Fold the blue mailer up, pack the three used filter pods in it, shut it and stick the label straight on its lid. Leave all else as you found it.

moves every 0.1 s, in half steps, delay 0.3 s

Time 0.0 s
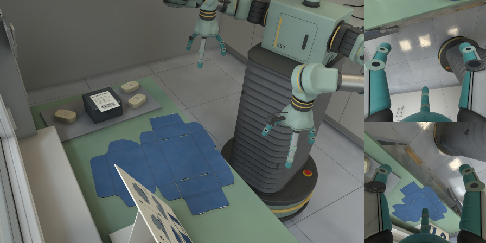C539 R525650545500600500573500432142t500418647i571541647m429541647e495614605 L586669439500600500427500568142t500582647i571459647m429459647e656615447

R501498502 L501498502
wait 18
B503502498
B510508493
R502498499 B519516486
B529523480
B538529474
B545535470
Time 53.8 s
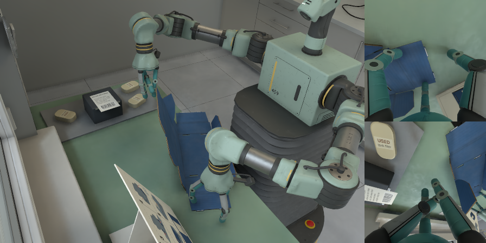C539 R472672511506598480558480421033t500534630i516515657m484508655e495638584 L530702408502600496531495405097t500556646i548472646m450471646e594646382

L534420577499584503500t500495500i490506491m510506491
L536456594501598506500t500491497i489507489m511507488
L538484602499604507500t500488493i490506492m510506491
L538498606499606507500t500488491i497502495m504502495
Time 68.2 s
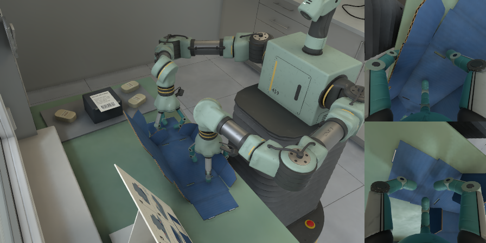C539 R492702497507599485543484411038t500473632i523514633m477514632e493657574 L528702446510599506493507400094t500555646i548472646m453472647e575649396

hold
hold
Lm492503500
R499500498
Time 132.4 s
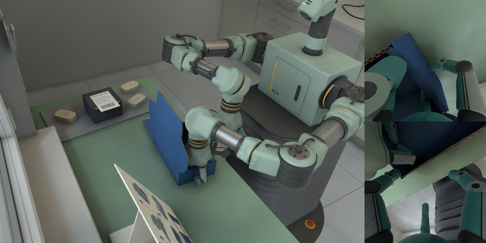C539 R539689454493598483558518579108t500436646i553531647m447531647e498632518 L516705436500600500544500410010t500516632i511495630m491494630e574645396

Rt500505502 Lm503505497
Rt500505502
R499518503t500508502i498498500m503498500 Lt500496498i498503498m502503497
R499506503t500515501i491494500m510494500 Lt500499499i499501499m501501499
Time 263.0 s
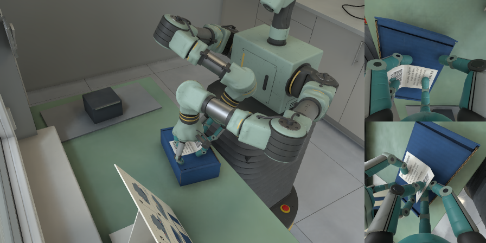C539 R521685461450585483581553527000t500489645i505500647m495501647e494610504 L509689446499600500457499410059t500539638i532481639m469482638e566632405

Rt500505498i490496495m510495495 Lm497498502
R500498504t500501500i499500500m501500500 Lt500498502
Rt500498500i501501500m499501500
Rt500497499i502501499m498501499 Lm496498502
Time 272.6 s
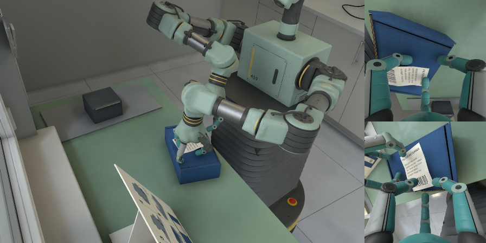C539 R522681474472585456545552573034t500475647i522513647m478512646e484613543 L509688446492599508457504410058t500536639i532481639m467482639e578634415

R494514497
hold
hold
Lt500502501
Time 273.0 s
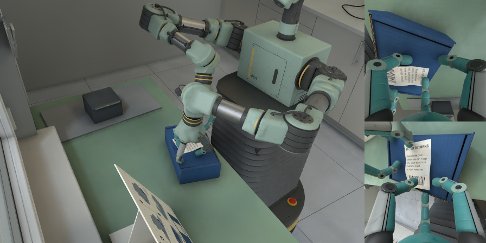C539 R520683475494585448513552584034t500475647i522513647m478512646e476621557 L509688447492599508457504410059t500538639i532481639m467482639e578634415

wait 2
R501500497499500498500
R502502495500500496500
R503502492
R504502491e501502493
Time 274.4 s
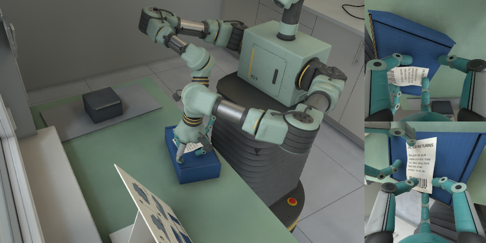C539 R520686473501585447511553584034t500475647i521512647m478512646e475623557 L509688446492599508457504410059t500537639i532481639m467482639e578634415

R503498501
Ri501502501
Rt500493500m495503500
Rt500492500
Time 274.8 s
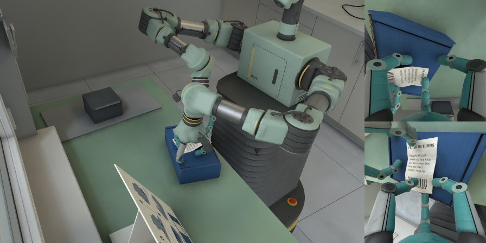C539 R520686472501585447511553584034t500475647i521512646m478512646e475623556 L509688446492599508457504410059t500537639i532481639m467482639e578634415

Rt500492500m495503500 Lt500502500
Rt500491500
Rt500491500m498501500
Rt500491500m496502501
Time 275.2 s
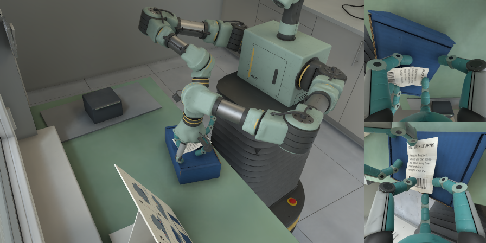C539 R520686472501585447511553584038t500471647i522512646m476514646e475623556 L509688446492599508457504410059t500537639i532481639m467482639e578634415

Rt500493500m495503501
Rt500496500m494504502 Lt500501501
Rm494505502
hold
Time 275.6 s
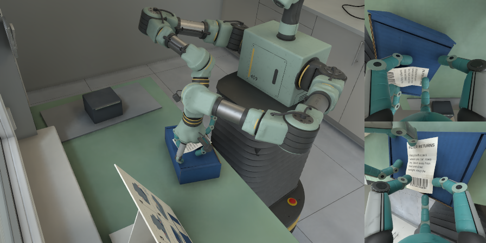C539 R520686472501585447511553584047t500460647i522512646m473515646e475623556 L509688446492599508457504410059t500537638i532481639m467482639e578634415

Rm495506502 Lt500501501
hold
hold
R503500501501500506500
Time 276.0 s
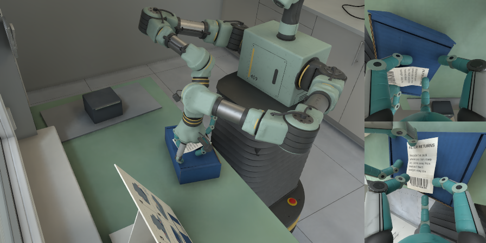C539 R520685472501585447511553584052t500455647i522513647m472516647e475623557 L509688446492599508457504410059t500537638i532481639m467482639e578634415

R504498500501500511500
R504496500502502517500m501500499
R506494499502504521500m503500499
R505494497502506526500m504500499
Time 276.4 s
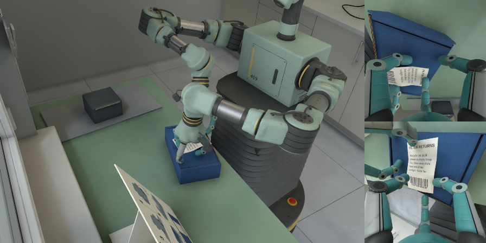C539 R520685472501585447511553584053t500455647i522513647m471516647e475623556 L509688446492599508457504410059t500537639i532481639m467482639e578634415

R504492495502506526500m504501499 Lt500501501
R504492495502506526500m502501500
R505492497502506526500m499500500 Lt500501501
Rm498500501
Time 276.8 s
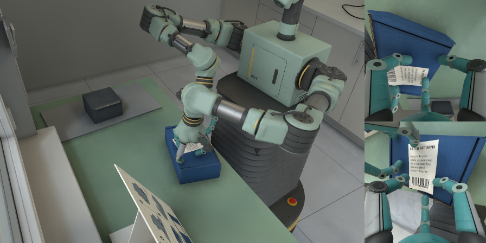C539 R520685472494585448508553585052t500455647i522514647m472516646e478619552 L509688446492599508457504410059t500537639i532481639m467482639e578634415

hold
hold
Rm499500500
hold
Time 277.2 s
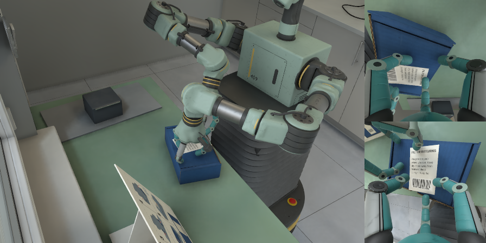C539 R521684471479584449503552585052t500455647i522514647m474516646e482613545 L509688446492599508456504410059t500537639i532481639m467482639e578634415

hold
R510492502500528496500
R519486501500556491500
R528484501498580488500
R531488499497590486500e557482416
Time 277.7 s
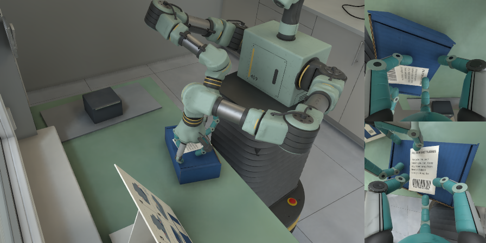C539 R520684471478583450503552585052t500455647i522514647m473516647e483612544 L509688446492599508456504410059t500537639i532481639m467482639e578634415

R531494499495592487500
R529500496495594487500
R528504497494594489500
R528506497492594493500
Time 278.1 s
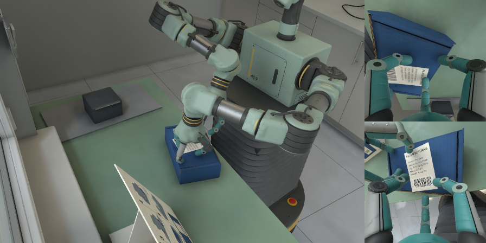C539 R523682472469585457528552581053t500455647i522514647m473516647e489610534 L509688446492599508457504410059t500537639i532481639m467482639e578634415

R528508497490594498500
R525512496488590502500
R515518494490570503500
R504522495495548503500
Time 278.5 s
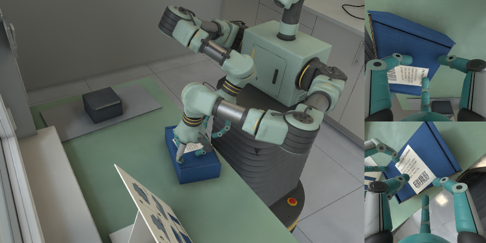C539 R527683471456586476571550550053t500455647i522514647m473516647e498610522 L509688446492599508456504410059t500537639i532481639m467482639e578634415

R499516498
R498510501 Lt500502500
hold
R499500503
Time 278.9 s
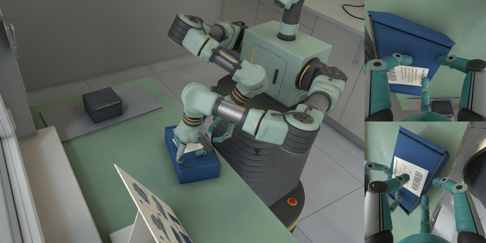C539 R530686471448585492584552515053t500455647i522514647m473516647e506613513 L509688446492599508456504410059t500537639i532481639m467482639e578634415

hold
hold
hold
Lt500501501
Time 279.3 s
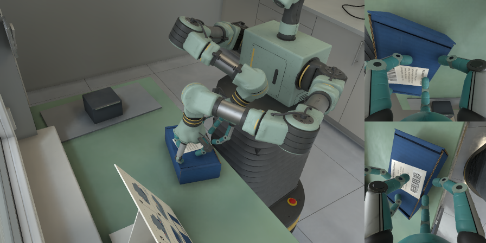C539 R529687471448585494584553511053t500455647i522514647m473516647e506614512 L509688446492599508456504410059t500537638i532481639m467482639e578634415

hold
R499496503
hold
hold
R496498502
R494498501
R491500500
R491498500
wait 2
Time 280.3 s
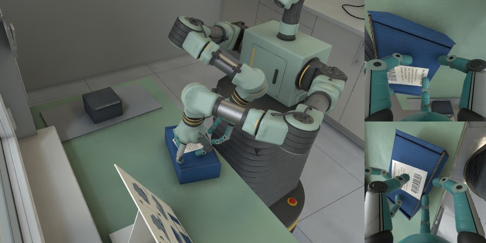C539 R528687471448585494584553511053t500455647i522514647m473516647e506614512 L509688446492599508456504410059t500537638i532481639m467482639e578634415

Rm499499500
Rm499498500
Rm499496500
Rm499495500 Lt500501501
Rm499495500
R498500501
R496500500
R496498500499502503500m499498500
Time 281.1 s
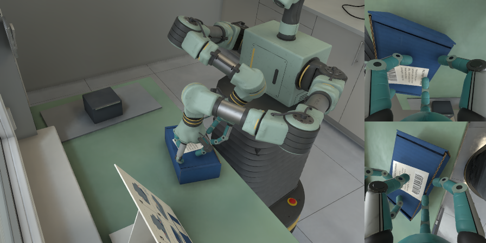C539 R528687470448585494584553511053t500455647i522514647m472516647e505614513 L509688446492599508456504410059t500537639i532481639m467482639e578634415

R496496500498502505500m499499501
R496494500497502508500m498501501
R496492500498500510500m497501501
R496492502499500512500m496501500
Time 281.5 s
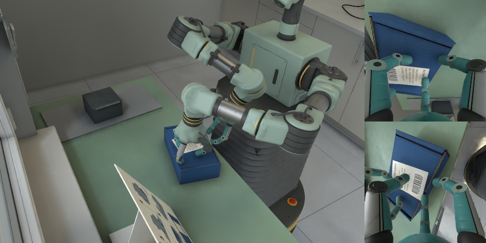C539 R527687470448585494584553511052t500455647i522514647m473515646e505614513 L509688446492599508456504410059t500537639i532481639m467482639e578634415

R496490502498500513500m495499500
R498488501498500513500m494497500
R497486499498500513500m495495500
R499488498m497494499
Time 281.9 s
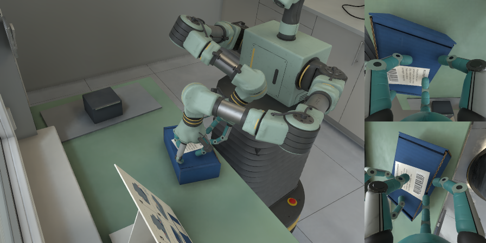C539 R527686470444583494582556511053t500455647i522514647m473518647e507612512 L509688446492599508456504410059t500537639i532481639m467482639e578634415

Rm499493499
Rm501493499 Lt500499500
R498496501499502503500
Rm500495500
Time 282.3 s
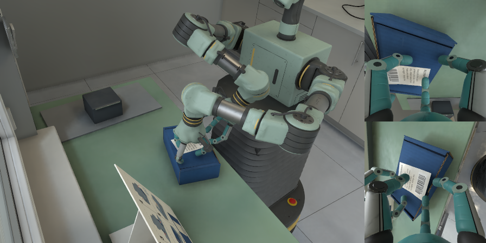C539 R526685470439579493578561511054t500455647i522514647m471517646e510610511 L509688446492599508456504410059t500538639i532481639m467482639e578634415

R499498503m500496500
hold
R497500504498500501500 Lt500500501
R497498504493500499500m499498500
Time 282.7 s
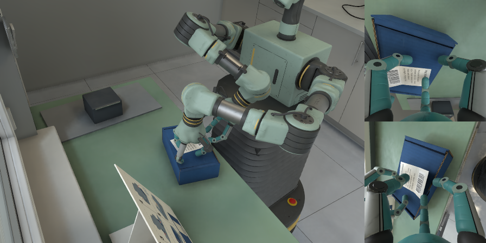C539 R526684470438578493577563510051t500455647i522514647m473512645e511610510 L509688446492599508456504410059t500537639i532481639m467482639e578634415

R496498505485498497500
R491496505478492496500
R487498505473484496500 Lt500501500
R484498504472474494500
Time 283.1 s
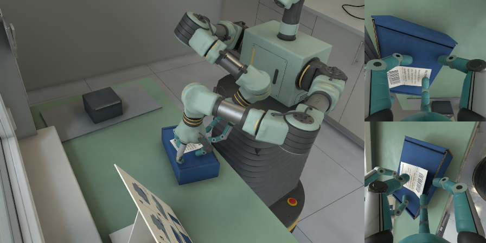C539 R526684470438578492577563509051t500455647i522514647m473510645e510610511 L509688446492599508456504410059t500537639i532481639m467482639e578634415

R482498505474464493500
R481498503476458492500
R483498502480456492500
R485498501483454493500
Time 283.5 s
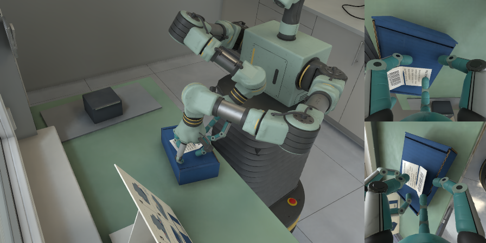C539 R525684469440577478578562507050t500455647i522514647m473509645e505610515 L509688446492599508456504410059t500537639i532481639m467482639e578634415

R487498500488456495500 Lt500500501
R492496502492468497500
hold
R499496503497492499500
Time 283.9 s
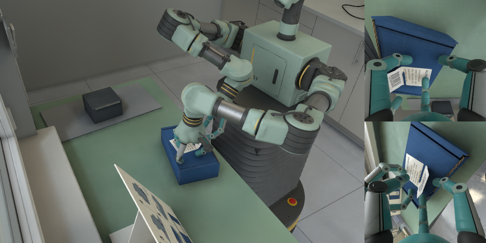C539 R522684469449576459578561516051t500455647i522514647m472509645e494613525 L509688446492599508457504410059t500537639i532481639m467482639e578634415

hold
hold
hold
R505498502503514501500
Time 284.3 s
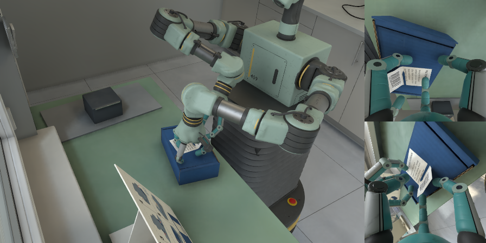C539 R521684468458575448575560526051t500455647i522514647m472509645e489615531 L509688446492599508457504410059t500537639i532481639m467482639e578634415

R510498502505528502500
R514498501509538504500
R517498502514544506500
R520498503520546508500
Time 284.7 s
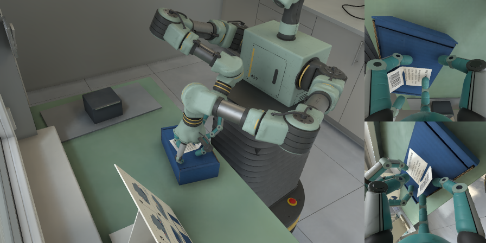C539 R521684469459574448575560526051t500455647i522514647m472509645e489615531 L509688446492599508457504410059t500537639i532481639m467482639e578634415

R522498502523544508500
R522498502524540508500
R519498501526532507500
R514500501528522506500
